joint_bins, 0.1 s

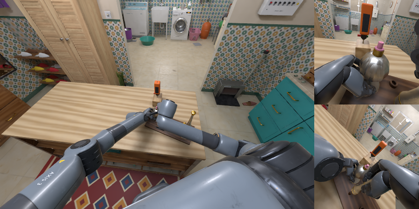R joints 5 40 -37 121 2 -81 66, 497 -199 155, 0 1 -100, 95 -30 -1, 7, tips 17 34 123, 25 59 124, 6 58 125, -13 41 60. L joints 55 -2 -80 36 93 -12 27, 581 -199 27, -25 -64 -73, -95 29 7, 24, tips 21 -18 124, 26 -74 124, 6 -44 69, -13 -42 61. Torso joints 781. Base. Camera 118 -26 738, 61 -24 -75, -37 -93 0

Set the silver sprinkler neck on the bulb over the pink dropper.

128 139 133 133 146 142 105 0 128 128 128 128 128 128 128 128 128 128 128 128 128 128 129 128 128 128 127 24 128 128 128 128 128 128 128 128 128 128 128 128 128 128 128 128
